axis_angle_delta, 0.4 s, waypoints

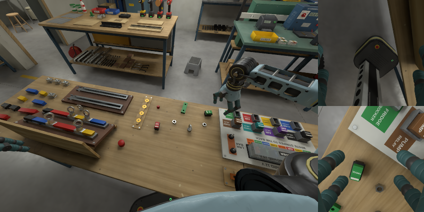R 410 -442 980, 0 -12 -99, -100 -9 1, 62, tips 19 -39 131, 19 39 131, -19 39 131, -19 -39 131. L 336 397 1083, 0 0 -100, 68 -73 0, 112, tips 19 66 131, 19 -66 131, -19 -66 131, -19 66 131. Base. Head -16 50. Camera 126 -21 1449, 61 -18 -77, -28 -96 0

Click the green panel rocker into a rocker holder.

right position: 2.2 2.5 -3.9; rotation: -0.08 -0.02 -1.00 17.9; gripper: 6.2; thumb: 0.0 0.1 0.0; index: 0.0 0.0 0.0; middle: 0.0 0.1 0.0; ring: 0.0 0.0 0.0
left position: 0.0 0.0 0.0; ring: 0.0 0.0 0.0
